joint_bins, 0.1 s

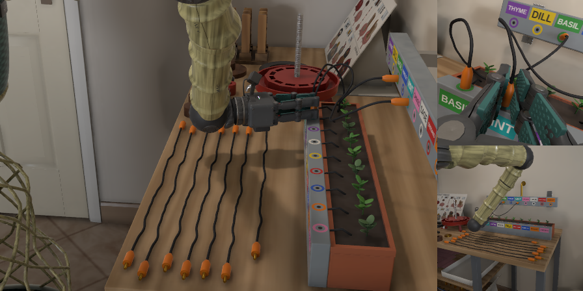R joints 97 20 37 105 -13 87 140, 851 -73 115, 100 3 1, 3 -100 0, 13. Torso joints 710. Base. Camera 494 -1295 642, 11 89 -45, 99 -12 0

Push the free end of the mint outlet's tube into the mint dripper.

128 128 128 128 128 128 128 59 128 128 128 128
